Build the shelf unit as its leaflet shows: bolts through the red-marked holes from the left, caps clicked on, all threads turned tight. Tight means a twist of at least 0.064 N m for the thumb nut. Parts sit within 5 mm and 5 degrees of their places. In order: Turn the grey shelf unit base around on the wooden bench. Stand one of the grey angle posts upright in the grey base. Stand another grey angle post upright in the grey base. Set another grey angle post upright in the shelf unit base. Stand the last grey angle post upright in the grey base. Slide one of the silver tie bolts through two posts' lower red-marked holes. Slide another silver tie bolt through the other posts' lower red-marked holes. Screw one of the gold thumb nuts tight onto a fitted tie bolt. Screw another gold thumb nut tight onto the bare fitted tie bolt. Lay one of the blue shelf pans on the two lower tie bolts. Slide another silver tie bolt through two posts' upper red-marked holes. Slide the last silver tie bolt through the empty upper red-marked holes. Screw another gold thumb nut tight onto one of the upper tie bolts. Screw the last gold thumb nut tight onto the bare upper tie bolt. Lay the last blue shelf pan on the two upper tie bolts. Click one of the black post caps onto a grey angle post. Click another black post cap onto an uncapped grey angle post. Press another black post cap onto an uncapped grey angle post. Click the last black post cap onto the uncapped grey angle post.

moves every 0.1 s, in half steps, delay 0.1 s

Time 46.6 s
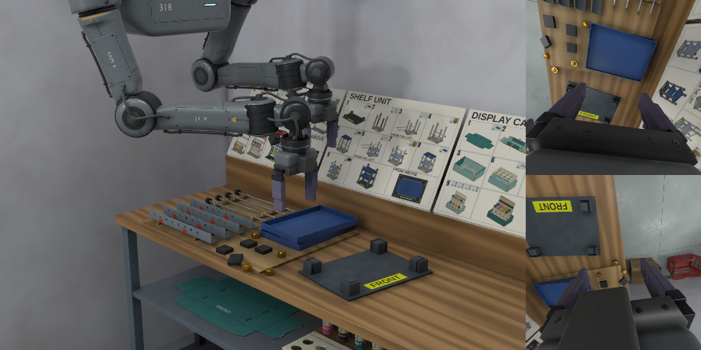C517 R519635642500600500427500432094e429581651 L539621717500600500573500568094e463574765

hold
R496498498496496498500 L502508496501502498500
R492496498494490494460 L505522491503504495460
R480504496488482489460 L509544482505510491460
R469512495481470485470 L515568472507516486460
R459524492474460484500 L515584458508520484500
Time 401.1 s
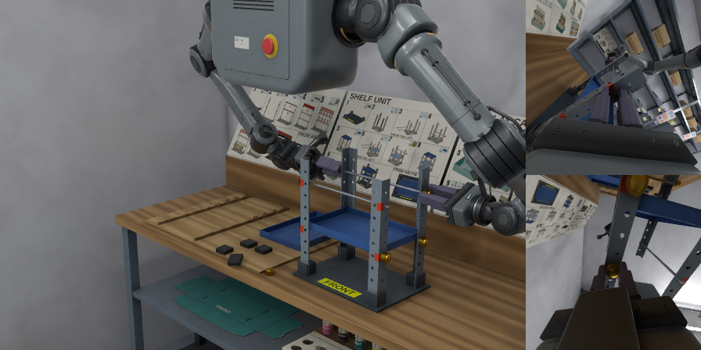C517 R594626636434500575431539440024e601577538 L552627685566500425447428454018e462562758

hold
R500500500506500494500 L500500500494500506500
R500500500530500464500 L500500500467500537500
R500500500559500432500 L501500498439502569500
R500500500572500418500e526472493 L499500497428502582500
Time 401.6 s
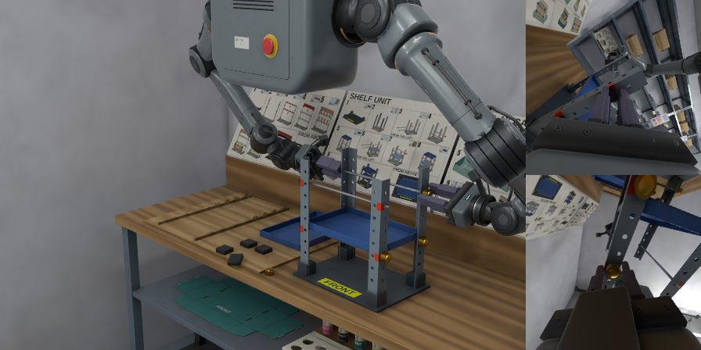C517 R594626636434500575436553445031e601576537 L552627685566500425457418462018e462562757

R500500500574500415500 L500500500427500583500e491504495
R501500498574500415500 L500500500427500586500
R500500500574500415500 L498498499426500585500
R500500500574500415500 L500500500426500585500
R498500499574500415500 L500500500426500585500
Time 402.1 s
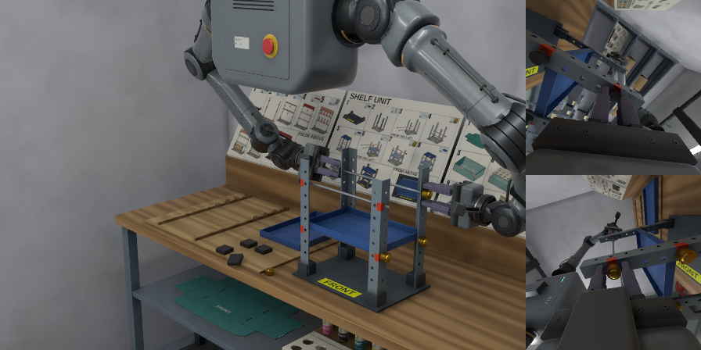C517 R594626636434500575513598512031e609568536 L552627685566500424541416535018e457564755

R502500501574500415500 L500500500426500585500
R500502500574500415500 L500500500426500585500e492506494
R500502500574502415500 L500500500426500585500
R500500500574502415500 L500498500426502585500
R500500500574500415500 L501500498426500585500
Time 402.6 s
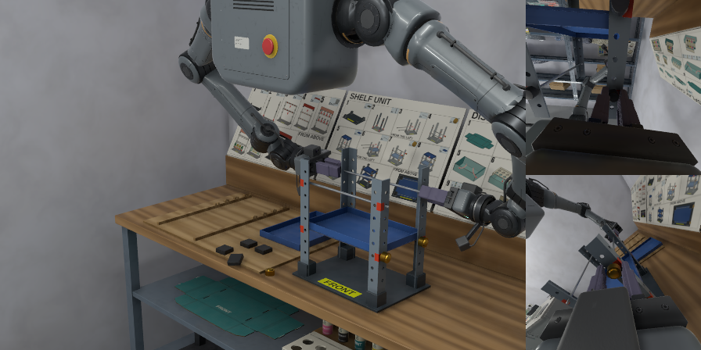C517 R594627636434500575569540561031e612564536 L552627685566500425575498566018e455565753

R502500501574500415500 L502500501426500585500
R502500501574500415500 L500500500425500587500e494504494
R500500500574500415500 L500500500426500585500
R500500500574500415500 L500500500426500585500
R501500498574500415500 L501500498426502585500
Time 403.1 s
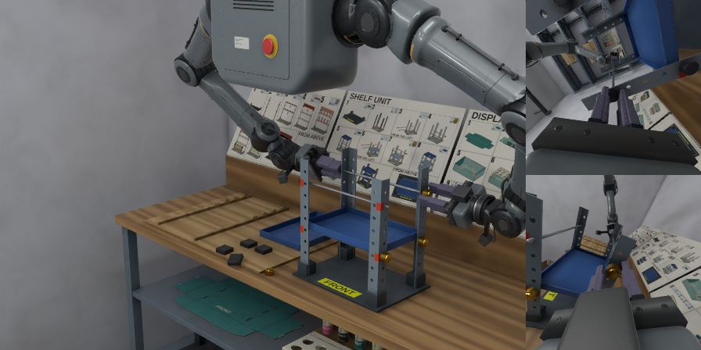C517 R594627636434500575558437551031e616560537 L552627685566500425536588531018e452567751

R500500500576500416500 L500500500426502585500
R500500500571500422488 L500498500431500579500
R500500500541500452500 L500500500456500549500
R500500500513500484500 Le504500502
hold
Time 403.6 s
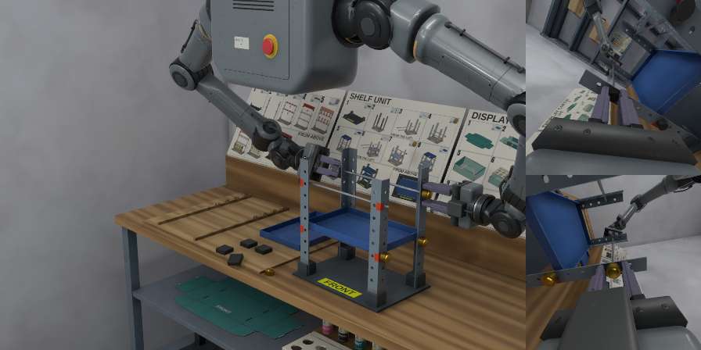C517 R594626636434500575496400497031e618558538 L552627685565500424467590472018e450569748

hold
hold
R500498500494500506500 L500500500506500494500
R500500500468500535494 L500500500532500465500
R500500500439500568500 L500500500559498432500
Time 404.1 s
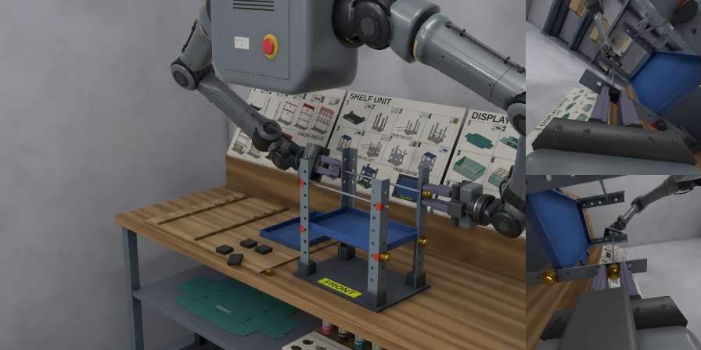C517 R594626636434500575498400498024e618558538 L552627685565500424469591473018e450569749

R500500500427500583500 L500500500572500416500
R500500500426500585500 L500500500574500415500
R500502500426500585500 L500498500573500414500e512492511
R500502500424500584500 L500498500574500412500
R500502500424500584500 L500498500574500412500
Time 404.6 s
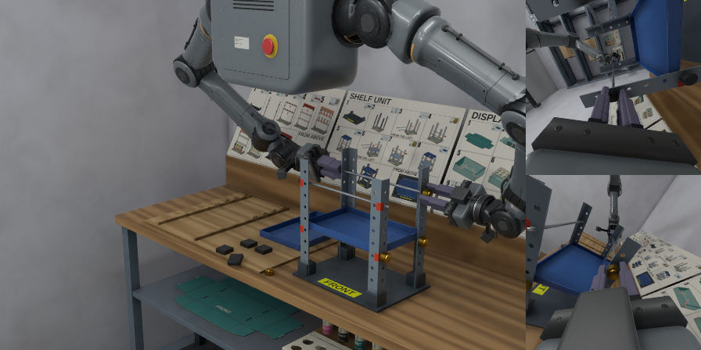C517 R594626636434499575562443554024e615561537 L552627685565500424540584535018e452567751

R501502498424500584500 L501500498573500414500
R500502500424498584500 L500500500573500414500
R500502500426498585500 L500500500574500415500e516490513
R498502499427500583500 L500500500574500415500
R498502499424500584500 L500500500574500415500
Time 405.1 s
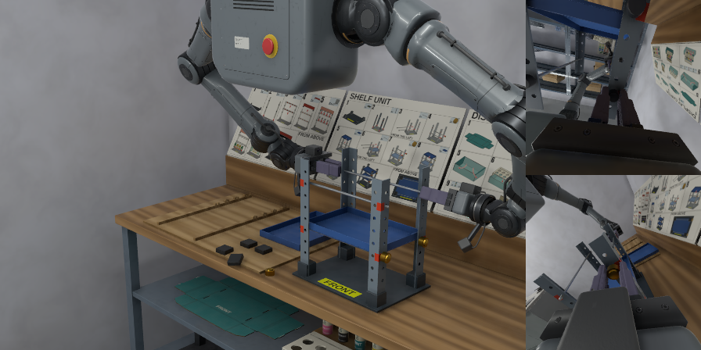C517 R594626636434499575566547559024e611565536 L552627685566500425575491565018e455565753

R498500499424498584500e488514501 L500500500574500415500
R500500500426498585500 L500498500574500415500
R502500501426500585500 L502500501574500412500
R500500500424500584500 L500500500573500414500
R500500500424500584500 L500500500573500414500e515492510
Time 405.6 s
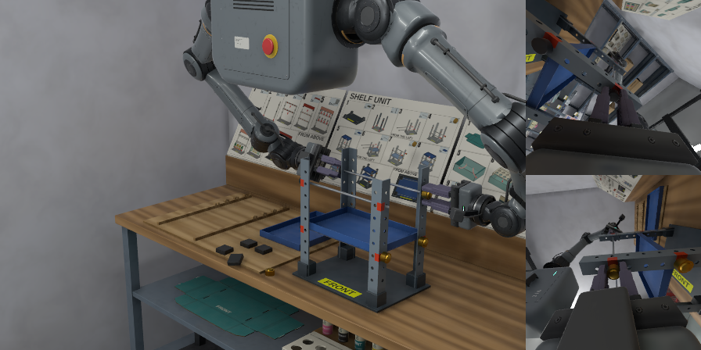C517 R594626636434499575499600500024e607570536 L552627685565500424529408525018e458563756

R500500500426500585500 L500500500574500415500
R500500500426500585500 L500500500575500413500
R500498500431500579500 L500500500570500419500
R500498500457500547500e495508504 L500500500541500452500
R500500500 L500500500513500484500
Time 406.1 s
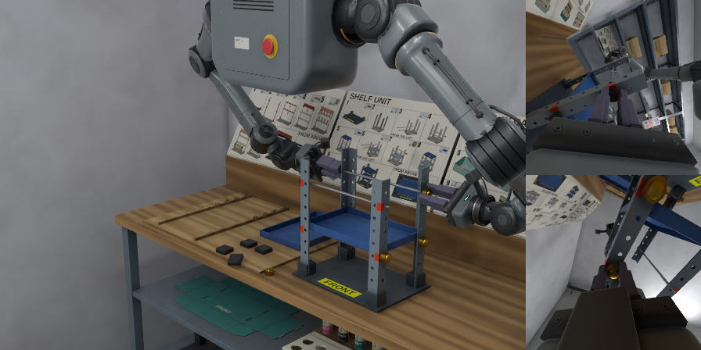C517 R594626636434500575434548442024e601577537 L552626685565500424452422459018e462562758

R500500500498498504500
R500500500
L500500500500500500500
hold
R500498500501500498510
R500500500501500498507
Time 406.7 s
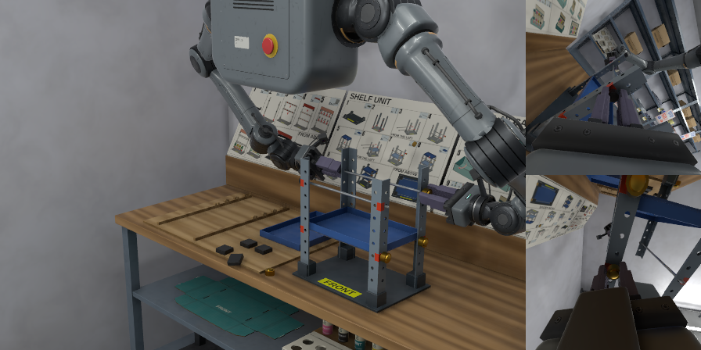C517 R594626636434500575431539439024e601576538 L552627685565500424447428454018e462562758

L500500500
hold
R500500500506500492500 L500500500494500508500
R500500500534500461500 L500500500465500540500
R500500500561500431500 L500500500438500571500
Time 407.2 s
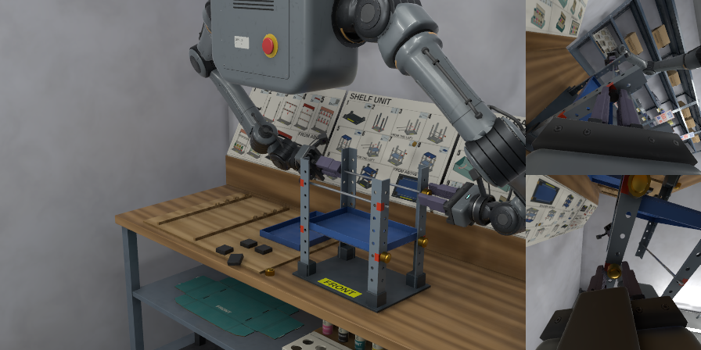C517 R594626636434500575432542440031e601576538 L552627685565500424449426456018e462562758

R500500500573500417500 L500500500427500583500e491504495
R498500499574500415500 L500500500426500585500
R500500500574500415500 L500500500426502585500
R500500500574500415500 L500500500426500585500
R501500498574500415500 L500498500426500585500
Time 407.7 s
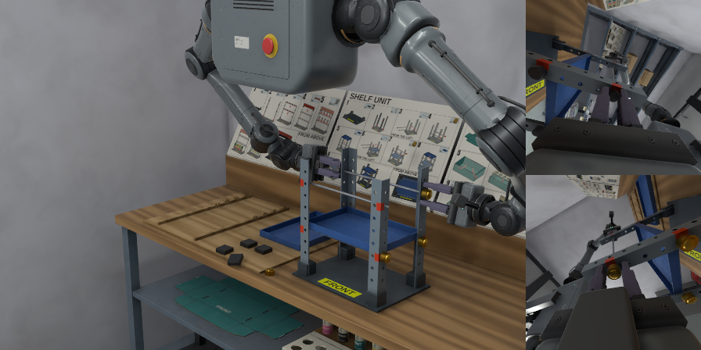C517 R594626636434500575490599492031e606571537 L552627685565500424521404517018e459563756

R500502500574500415500 L500498500426500585500
R500500500574500415500 L500500500426500585500e494506494
R500500500576500416500 L500500500426500585500
R502500501576500416500 L500500500426500585500
R500500500574502415500 L500500500426500585500
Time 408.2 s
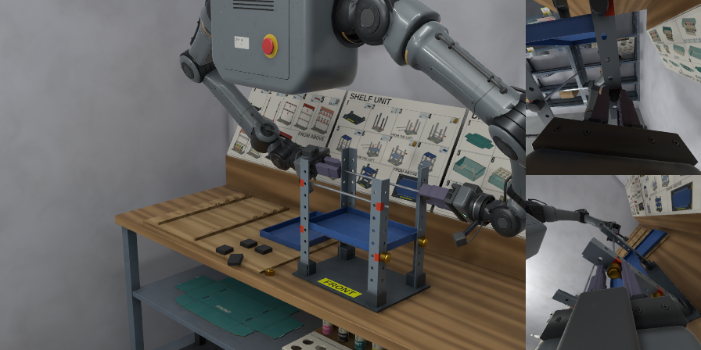C517 R594626636434500575561557555031e611565536 L552627685566500424574479564018e456565754

R500500500574502415500 L500500500426500585500
R500502500574500415500 L501500498426500585500
R502500501574500415500 L500500500426502585500e496504495
R500500500574500415500 L500500500426502585500
R500500500574500415500 L502498501426500585500
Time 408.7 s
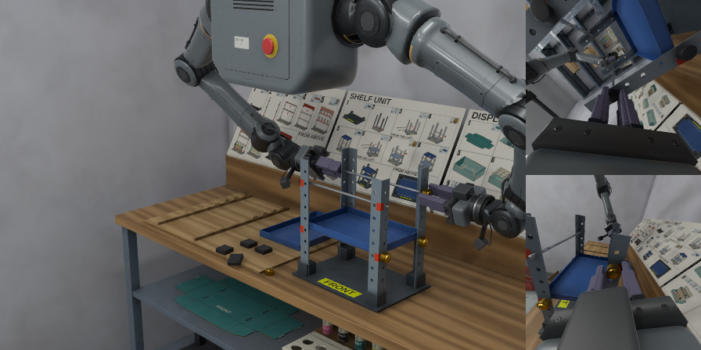C517 R594627636434500575566453559031e615561537 L551627685565500424548577542018e453567751

R500500500574502415500 L500500500426500585500
R501500498576502416500 L500500500426500585500
R500498500567500425488 L501500498432500577500e495506493
R502500501539500455500 L500500500461500545500
R500500500512500486500 L500500500488500514500
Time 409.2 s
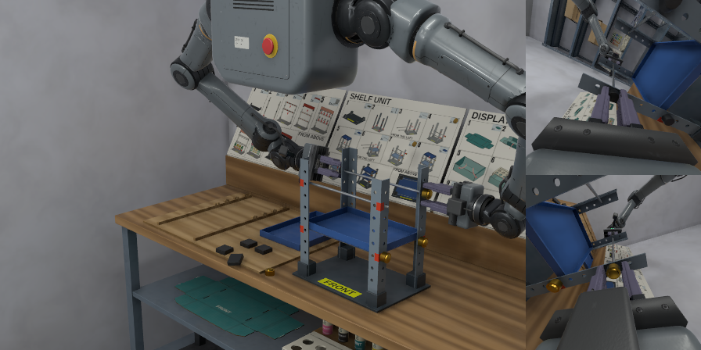C517 R594626636434500575498400498031e618558538 L552627685565500424469591474018e450569749

R500500500
hold
hold
R500500500494500508494 L500500500507500490500
R500500500465500540500 L500500500535500460500
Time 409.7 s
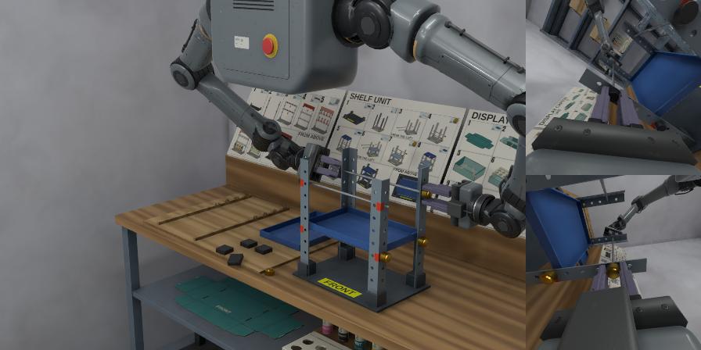C517 R594626636434500575496400496024e618558538 L552627685565500424467590472018e450569748

R500500500438500571500 L500500500561500428500
R499500502427500583500 L500500500572500416500
R500500500426500585500 L502498501574500415500
R500500500426498585500 L502498501574500415500
R498502499424498584500 L500500500574500415500e513490514
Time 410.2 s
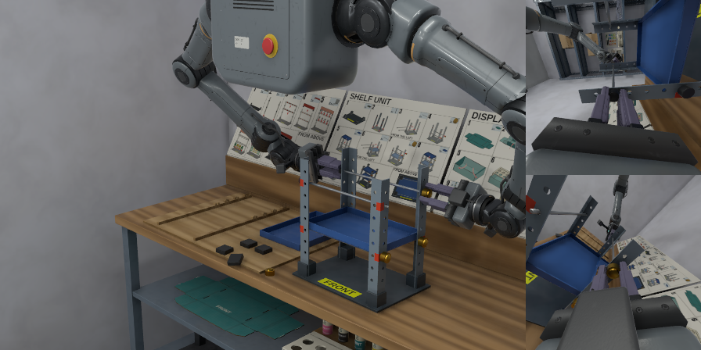C517 R594626636434499575558436550024e615561537 L552626685565500424535589530018e452567751

R498500499424498584500e493508496 L500500500573500414500
R498500499426500585500 L500500500573500414500
R500500500426498585500 L501500498575500413500
R500500500426498585500 L500500500575500413500
R499498502426500585500 L500500500574500415500
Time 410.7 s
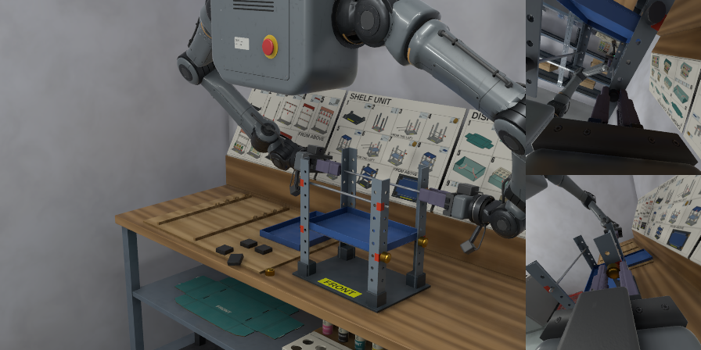C517 R594627636434500575572529563024e612564536 L552627685565500424575511565018e454566753

R498498499426500585500 L500500500574500415500e515490510
R500500500426498585500 L501500498574500415500
R502500501426500585500 L502500501574500415500
R499500502426500585500 L500500500573500414500
R497500501425498587500 L498500499574500412500
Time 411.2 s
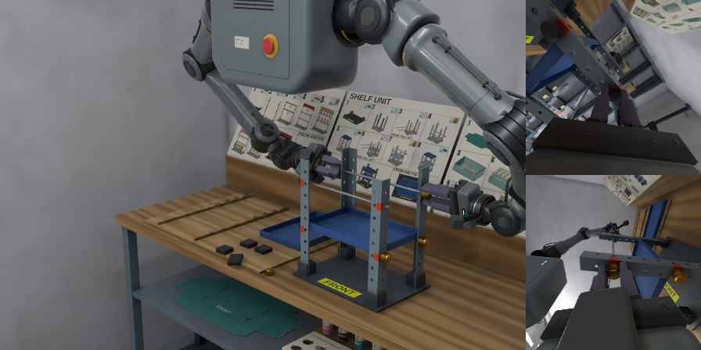C517 R594627636434500575515598513025e608569536 L552627685565500424543417536019e458564755

R499498502426498585500 L500498500575500413500e517492511
R500498500425500587504e483518502 L503498499575500413500
R500500500425500587504 L501500498575500413500
R500500500432500577500 L501500498567500420500
R499500502460500547500 L500500500539500453500
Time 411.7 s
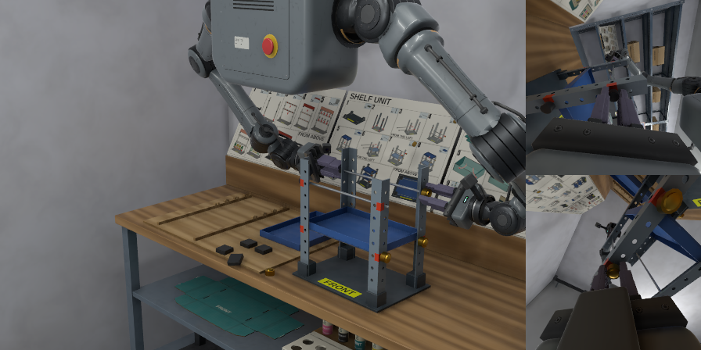C517 R594626636434500575441563449024e603575537 L552627685565500424464412469019e462562758

L500500500513500484500
R500500500496500503500
hold
hold
hold
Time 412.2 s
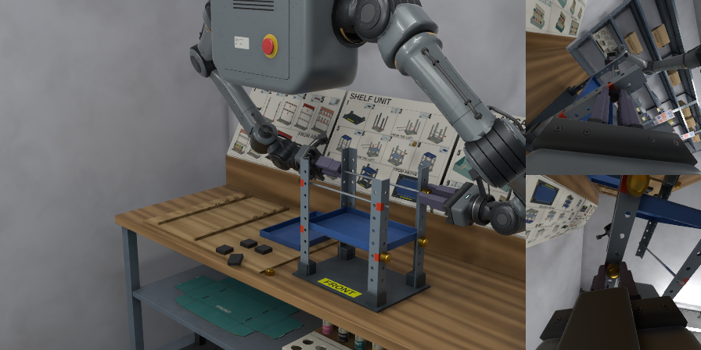C517 R594626636434500575431539440024e601576538 L552627685565500424447428455019e462562758

hold
hold
L501500498
hold
hold
R499500502500500500514 L501498498501500498515
hold
L501500498500500500500
L501500498
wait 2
R504500497 L496500503
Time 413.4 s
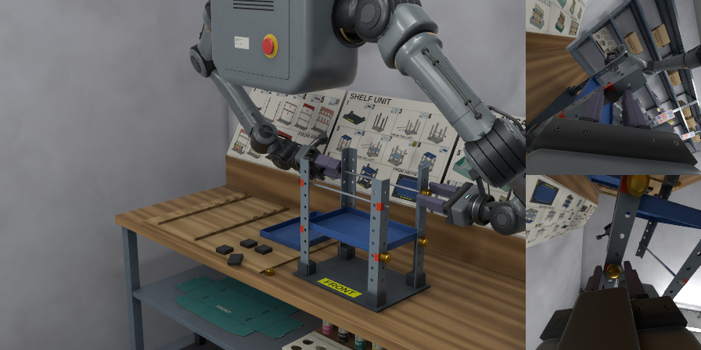C517 R594626636434500575431540440038e601577538 L552626684565500424447428455034e462562758

R509500491 L490500511
R517498482 L483500520
R526498468 L474500532
R534500461 L469500538
R529502466 L472500532
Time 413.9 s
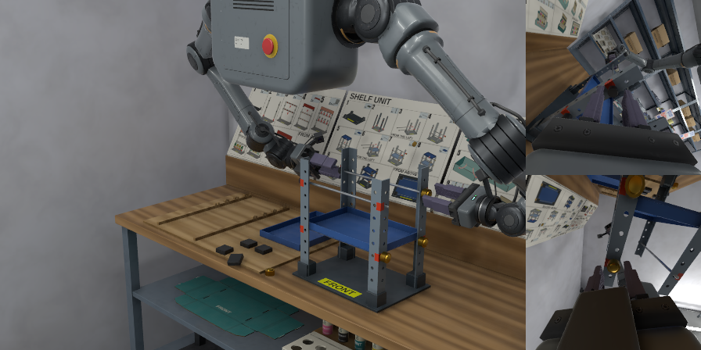C517 R598626631434500575431540440038e604573537 L547626690565500424447428454034e458558758

R518500478 L479500523
R509498491
hold
R500500500
hold
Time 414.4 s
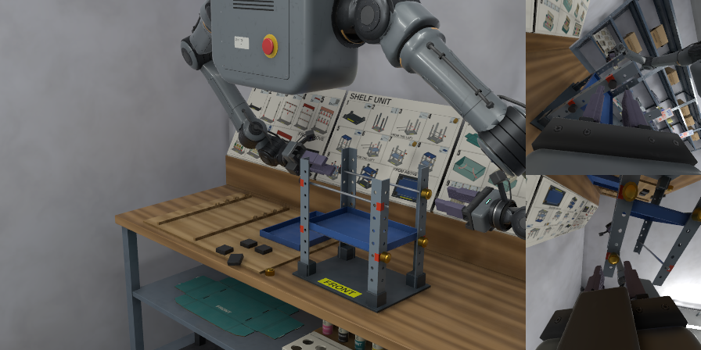C517 R602626627434500575431539440038e606571537 L543626694565500424447428455034e456556758

hold
R503502499503500490500
R509504496509500480500
R522512489516498465500 L500500500
R535520485521496452500
R547528484524496447500
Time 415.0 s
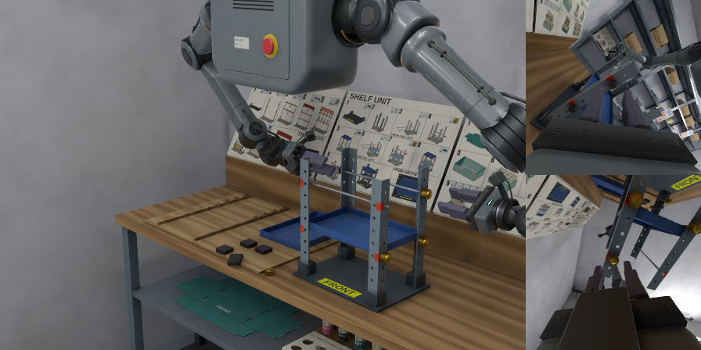C517 R604628625434505575438554442038e608569536 L543626694565500424447428455034e456556758

R552536482526494446500
R552540487527490444500
R554540492525488443500
R552540496525486443500
R547540500524486445500
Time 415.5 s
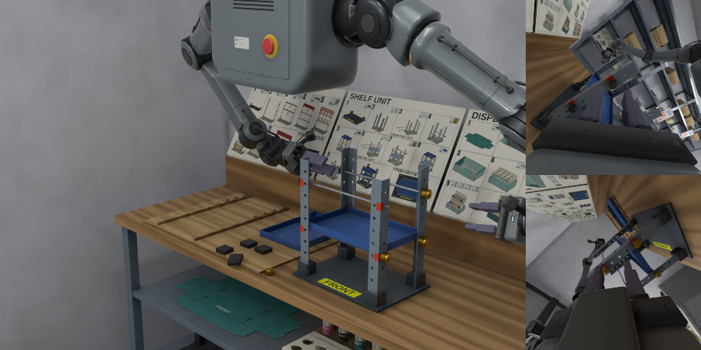C517 R620638621436523573486591460038e619564545 L543626694565500424447428455034e456556758

R545538505521484448500
R537536508518484453500
R527526510514488465500
R515516506508492477500
R508508502502496488500
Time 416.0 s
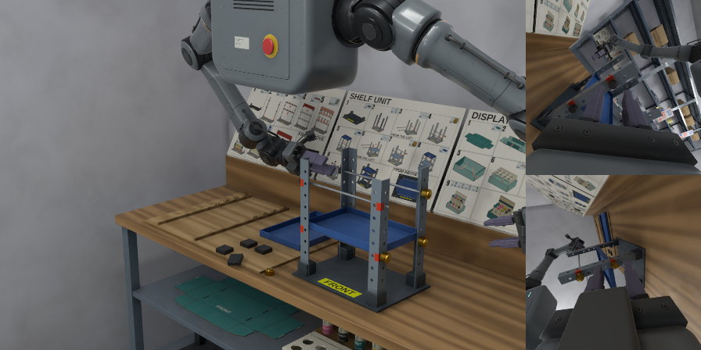C517 R629647623438535570528593477038e624564551 L543626694565500424447428455034e456556758

hold
R500500500500500500500
hold
hold
hold
B497503497
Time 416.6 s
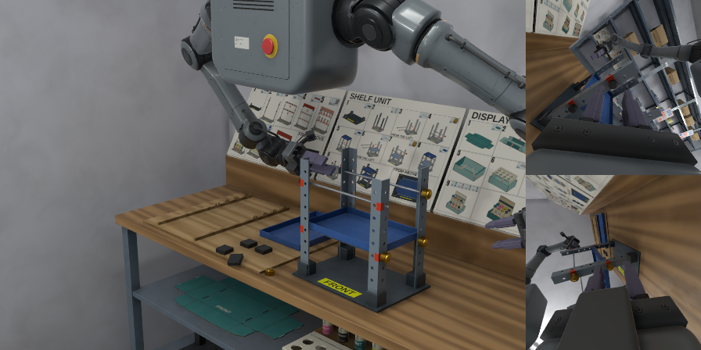C517 R630648623439538570533592479038e624564552 L543626694565500424447428455034e456556758

B492508492
B488513486
B483518480
B479524475
B475528471
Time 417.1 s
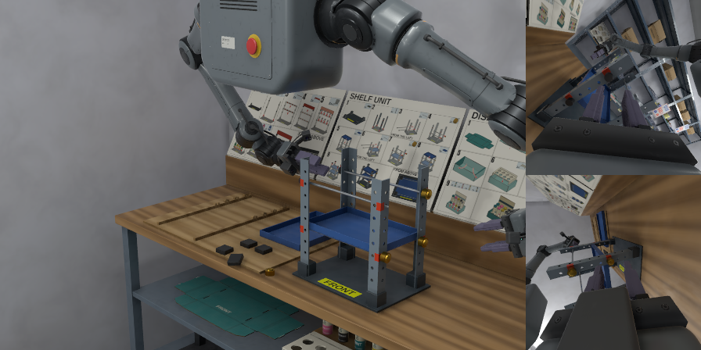C517 R619648618443538573532592477038e608564547 L537626693560500420445428458034e453556764

B471532466
B468536462
B465540458
B462544455
B460547452
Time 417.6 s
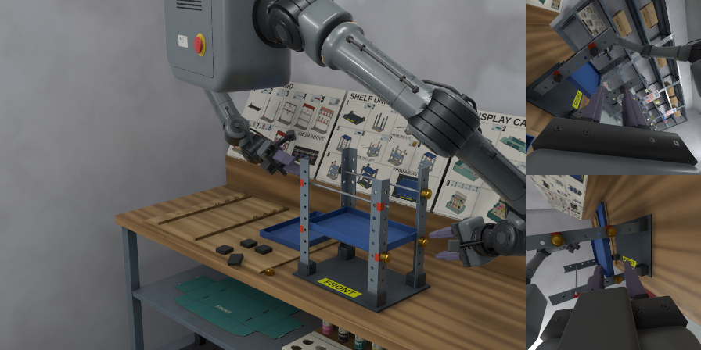C517 R592648609454538580528592473038e577564540 L521626695549500413439428466034e448556774

B458549449
B457551447
B455553445
R499500502 B455553445
B454553445
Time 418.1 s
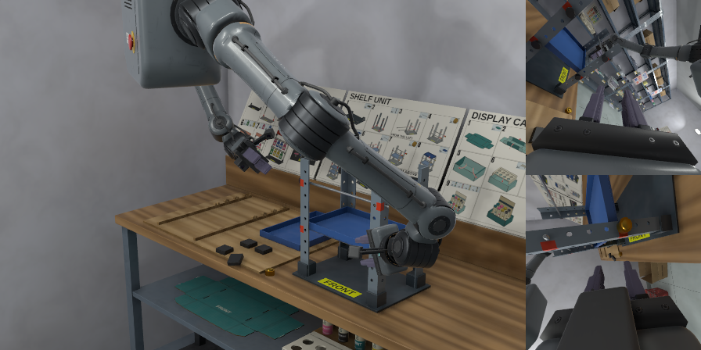C517 R550648602471538588522592468038e522564538 L497626701531500405434428479034e442556792

L502500501 B454553445
B455553445
B457552447
B458550449
B459547451
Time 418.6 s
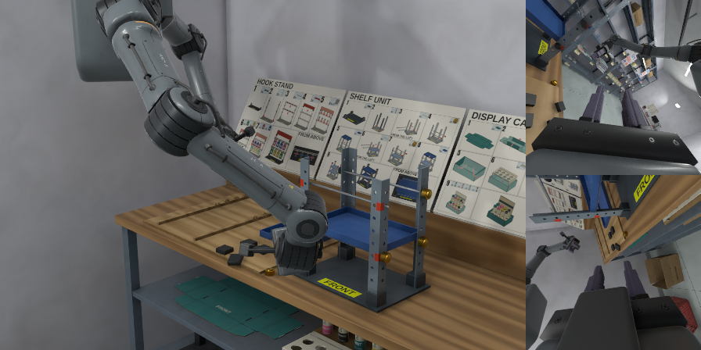C517 R505648604490538592515592464038e465564547 L475626712510500401431428493034e441556813

B462544453
B464541457
B467537461
B471533465
B475529469
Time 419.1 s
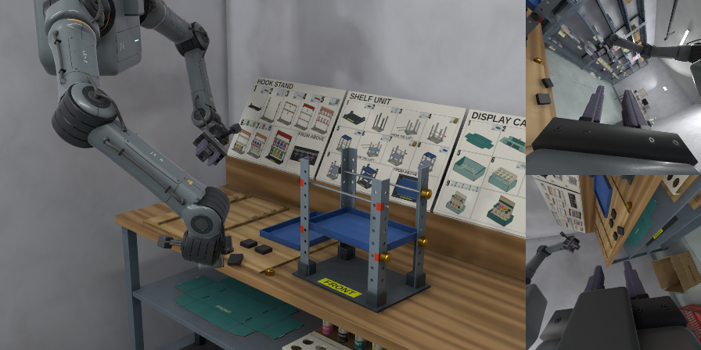C517 R471648613506538592508592462038e420564564 L459626724493500400431428505034e442556830

B478524474
B482519480
B487514485
B492509490
B496504496
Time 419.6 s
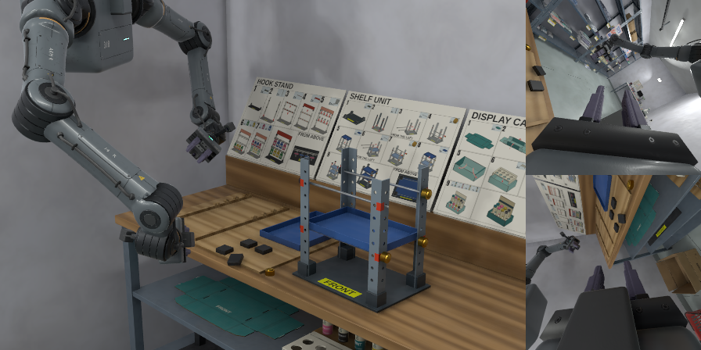C517 R455648619513538592505592461038e397564576 L452626731485500401431428510034e445556839

hold
hold
hold
hold
R505506498495496493500
